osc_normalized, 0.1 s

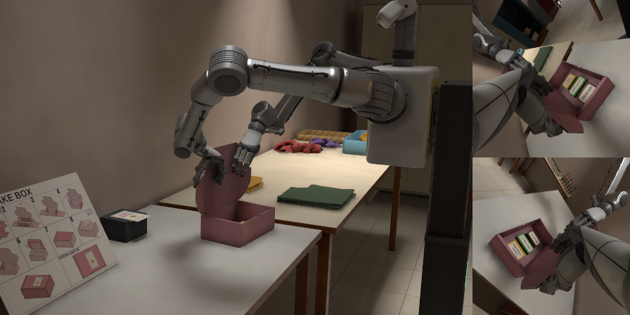R 604 -125 982, 27 7 -96, -14 99 3, 78, tips 11 5 134, 25 100 136, 7 98 135, -11 100 131. L 636 108 981, 24 -14 -96, 41 91 -3, 74, tips 11 -6 134, 25 -96 135, 7 -96 135, -11 -99 131. Base. Camera -173 1750 1429, 39 -90 -19, -92 -40 2

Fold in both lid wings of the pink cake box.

[-0.012, 0.006, -0.001, 0.014, 0.014, -0.046, -0.42, -0.005, -0.022, 0.000, -0.001, -0.016, 0.000, 0.000, -0.009, 0.000, -0.003, -0.014, -0.001, -0.012, -0.005, -0.001, -0.003, 0.007, 0.045, 0.62, 0.014, -0.097, -0.031, -0.003, 0.057, -0.006, 0.000, 0.033, 0.000, 0.003, 0.017, -0.001, 0.000, 0.000, 0.000]
